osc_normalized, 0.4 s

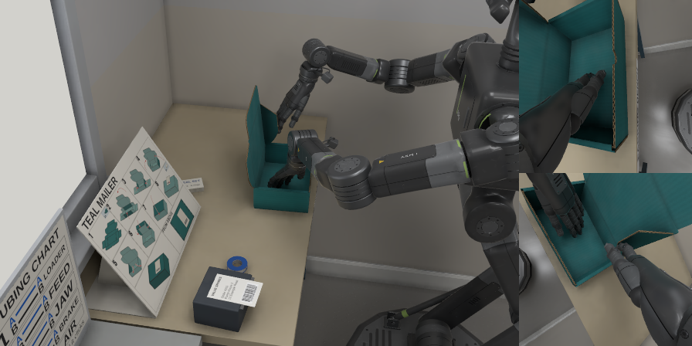R 465 -308 972, -32 -19 -93, 81 46 -37, 30, tips 55 104 75, 29 144 93, 4 153 102, -18 145 97, -39 120 89. L 456 -66 848, -19 29 -94, -53 78 35, 29, tips 55 -104 74, 26 -143 97, 4 -153 102, -17 -144 97, -40 -123 85. Base. Camera 346 1264 1901, 14 -80 -59, -98 -17 1

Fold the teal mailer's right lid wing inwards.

[0.076, 0.214, 0.003, 0.000, 0.002, -0.262, 0.37, 0.000, 0.000, 0.000, -0.012, 0.008, -0.001, 0.000, 0.000, 0.000, 0.000, 0.000, 0.000, 0.000, 0.000, 0.000, 0.000, 0.000, 0.000, 0.000, 0.000, 0.000, 0.71, 0.000, 0.000, 0.000, 0.000, 0.000, 0.000, 0.000, 0.000, 0.000, 0.000, 0.000, 0.000, 0.000, 0.000, 0.000, 0.000, 0.000, 0.000]
